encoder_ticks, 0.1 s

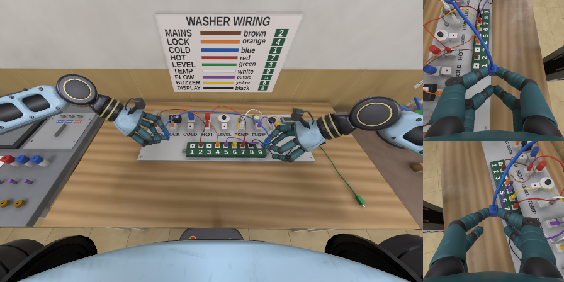R joints 126 92 -126 133 114 -60 48, 373 -196 188, 15 61 -78, 97 -23 0, 8, tips 18 -12 131, 19 12 131, -19 27 131, -19 -26 131. L joints 113 74 -115 118 128 -60 31, 409 166 192, -1 -64 -77, -100 1 1, 7, tips 19 10 130, 19 -14 130, -19 -4 130, -19 5 130. Torso joints 671. Base. Camera 125 0 561, 58 0 -81, -1 -100 0
3486,3092,616,3559,3347,1366,2599,8,18,-12,131,19,12,131,-19,27,131,-19,-26,131,3333,2887,740,3389,3504,1363,2405,7,19,10,130,19,-14,130,-19,-4,130,-19,5,130,671,0,0,2048

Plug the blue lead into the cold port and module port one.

3455,2902,612,3541,3369,1548,2691,0,19,5,123,19,-14,116,-19,27,131,-19,-26,131,3314,2797,736,3256,3591,1378,2322,0,19,-11,118,19,21,107,-19,28,106,-19,-26,107,670,0,0,2048
